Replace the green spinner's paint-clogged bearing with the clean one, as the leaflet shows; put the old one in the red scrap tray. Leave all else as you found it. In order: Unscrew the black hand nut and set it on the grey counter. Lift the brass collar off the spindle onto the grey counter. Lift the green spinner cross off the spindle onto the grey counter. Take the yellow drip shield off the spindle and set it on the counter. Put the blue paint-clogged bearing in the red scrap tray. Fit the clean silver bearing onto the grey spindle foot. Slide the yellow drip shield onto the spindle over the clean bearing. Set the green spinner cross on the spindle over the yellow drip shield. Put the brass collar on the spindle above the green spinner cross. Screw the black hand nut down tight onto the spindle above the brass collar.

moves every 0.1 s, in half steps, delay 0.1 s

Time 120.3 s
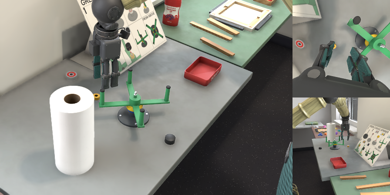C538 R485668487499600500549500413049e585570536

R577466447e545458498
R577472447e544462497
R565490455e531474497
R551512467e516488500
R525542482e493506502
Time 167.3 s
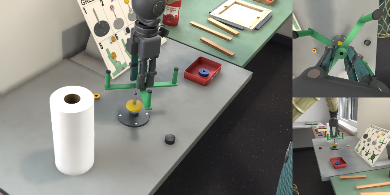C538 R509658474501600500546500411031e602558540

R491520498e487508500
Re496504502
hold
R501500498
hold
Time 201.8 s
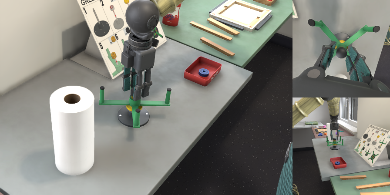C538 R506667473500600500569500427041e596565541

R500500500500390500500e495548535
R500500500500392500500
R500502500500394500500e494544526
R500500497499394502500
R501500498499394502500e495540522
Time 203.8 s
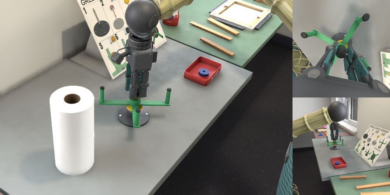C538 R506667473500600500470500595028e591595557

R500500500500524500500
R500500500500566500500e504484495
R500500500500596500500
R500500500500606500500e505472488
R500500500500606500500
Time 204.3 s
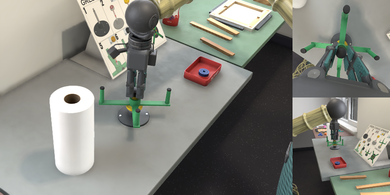C538 R506667473500600500522500598028e592591556

R500500500500604500500e506466484
R500500500501604498500
R500500500500606500500e504466483
R500500500500606500500
R500500500501606498500e503462477
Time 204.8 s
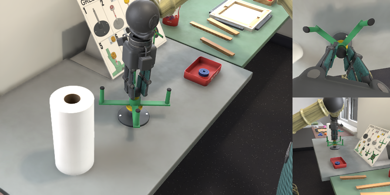C538 R506667473500600500594500535028e593582552

R500500500501606498500
R500500500500608500500e506460474
R498500499501610498500
R498500499498610499500e504456467
R498500499500610500500
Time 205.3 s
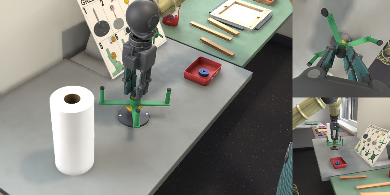C538 R506667473500600500579500439028e595570545

R499500502498610499500e503452461
R499500502498610499500e505456463
R497500500498612499500e504454454
R497500500498612499500e505452450
R497500500500610500500
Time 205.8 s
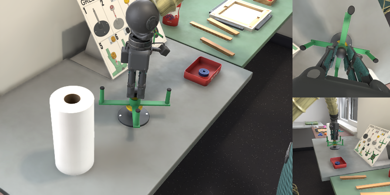C538 R506667473500600501487501401028e596557533

R499500502499610502500e504448441
R499500502499612502500
R499500502497610500500e503452427
R499500502499610502500e503456424
R499500502500612500500
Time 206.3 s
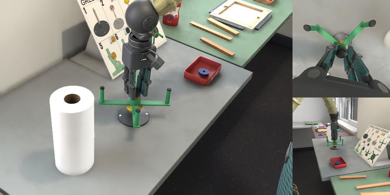C538 R506667473501600500408501461028e597542515

R499500502500612500500e500458412
R499500502502610501500
R499500502500610500500e495466405
R499498502500602500500
R499498502502564501500
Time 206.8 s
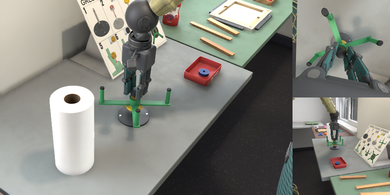C538 R506667473501600500420501560028e597532491

hold
R499498502500504500500
Re502502507
hold
hold
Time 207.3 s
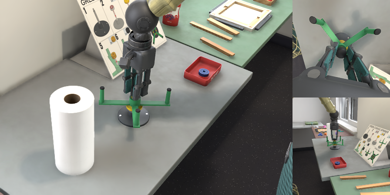C538 R506667473501600500434500575028e597530483

R500500500500500500500
hold
hold
hold
R500500500500500500500
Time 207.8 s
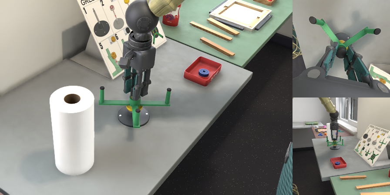C538 R506667473500600500434500575028e597530483

hold
hold
hold
R500500500500490500512
R500500500500448500500
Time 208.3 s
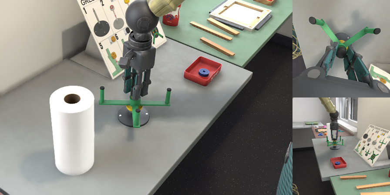C538 R506667473500600500434500575028e597530483

R499498502500406500500e506522588
R499500502499390502500
R500500500500390500500e506538600
R500500497500390500500
R500500500500390500500e503546591
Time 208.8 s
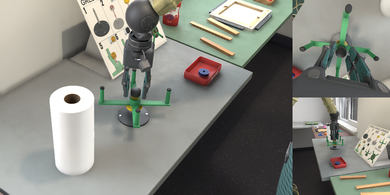C538 R506667473500600500400500497040e598536503

R502500501500390500500
R501500498500390500500e498552581
R500500497500390500500
R500502500500390500500e495556569
R500500500500390500500
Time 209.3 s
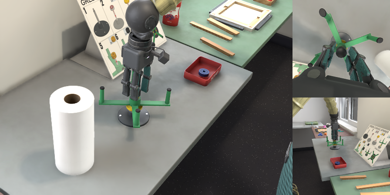C538 R506667473500600500452500412040e597549525

R500500500500390500500e496556559
R501500498500388500500
R501502498500388500500e495554547
R500500497500390500500
R498500499500390500500e492552538
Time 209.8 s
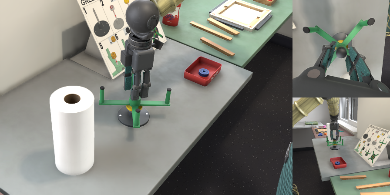C538 R506667473500600500543500410040e596564540

R500500500500390500500
R500500500500390500500e493548533
R501500498500392500500
R500500500500394500500e494542526
R500500497500394500500
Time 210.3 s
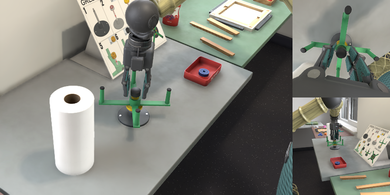C538 R506667473500600500600500501040e594577549

R498500499500394500500e493540521
R500500500500396500500
R500502500500396500500e495540519
R501500498500394500500
R498500499500394500500e496534515
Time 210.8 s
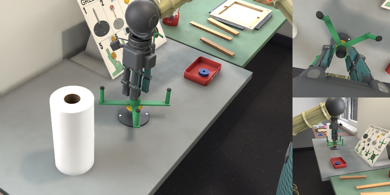C538 R506667473500600500554500584040e592587554

R501498498500394500500
R500500500500394500500e494534513
R500500500500418500500
R498502499498462499500
R501500498500490500500
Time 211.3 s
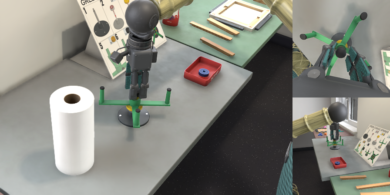C538 R506667473500600500471500596040e591595558

hold
hold
R498500499500502500483
hold
hold
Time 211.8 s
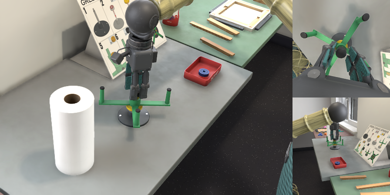C538 R506667473500600500470500595035e591596558

hold
hold
R500500500500500500493
R500500500500524500500
R500500500500566500504e504484495
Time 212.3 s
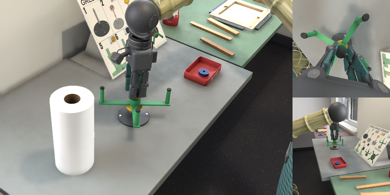C538 R506667473500600500472500596028e591596558

R500500500500594500500
R500500500500604500500e506470489
R500500500500606500500
R500500500500606500500e506468487
R501500498500606500500
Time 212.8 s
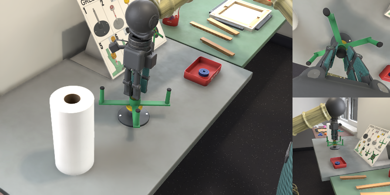C538 R506667473500600500558500582028e592588555

R500500500500606500500e506466484
R500500500500604500500
R500500500500604500500e505466481
R498500499500606500500
R498500499500606500500e506460477
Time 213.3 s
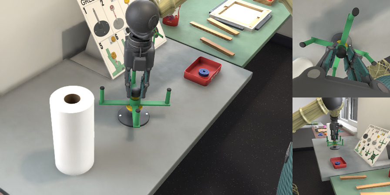C538 R506667473500600500600500497028e594579550

R500500500500492500500
R500500500500454500492
hold
R500500500
hold
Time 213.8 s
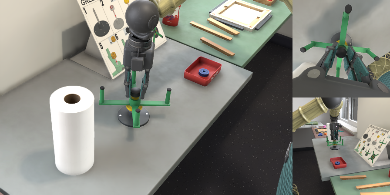C538 R506667473500600500600500491028e594577549

R500500500500500500490
R500500500500508500500
R500500500500520500500
R500500500500526500500e503494497
R500500500500526500500
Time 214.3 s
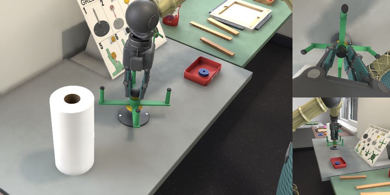C538 R506667473500600500598500482028e594576548

R500500500500526500500
R500500500500528500500
R500500500500528500500
R500500500500498500500
hold
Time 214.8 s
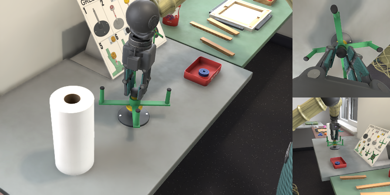C538 R506667473499600500593500464028e595573547

hold
hold
hold
R500500500500500500540
R500500500500500500540
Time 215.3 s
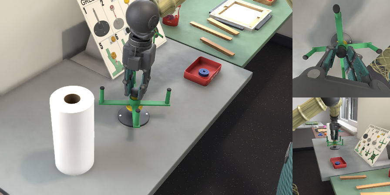C538 R506667473500600500595500469028e595573547

R498500499501500498540
R500500497501500498537
hold
hold
R500496500
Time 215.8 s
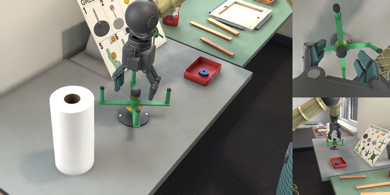C538 R506667473500600500595500469091e594573547

R500488500
R500476500e507498504
R500460500e512492502
R504448498e517482498
R520432488e527472496
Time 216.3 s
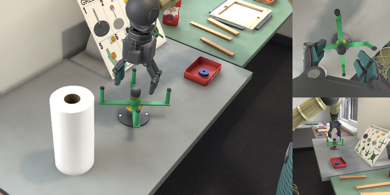C538 R506662473500600500595500469091e596572547

R535424480e535466495
R547430474e539466496
R551442472e537470496
R542460477
R528476484
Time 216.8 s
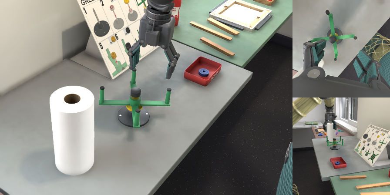C538 R517643467500600500595500469091e605564546

R512490492
hold
hold
hold
hold
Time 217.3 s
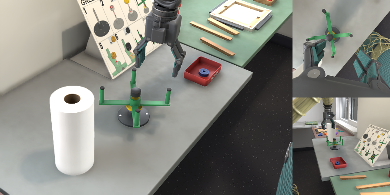C538 R519641466500600500595500469091e607562546

hold
hold
hold
hold
hold
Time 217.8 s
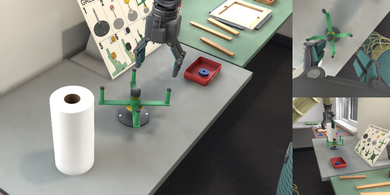C538 R519641466500600500595500469091e607562546

hold
hold
hold
hold
hold
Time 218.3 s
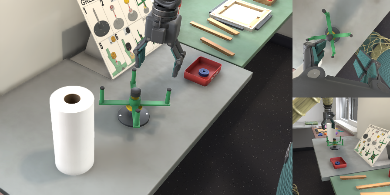C538 R519641466500600500595500469091e607562546

hold
hold
hold
hold
hold
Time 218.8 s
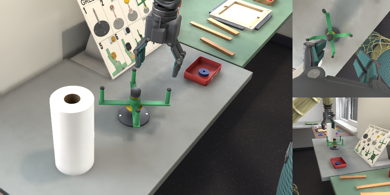C538 R519641466500600500595500469091e607562546

done
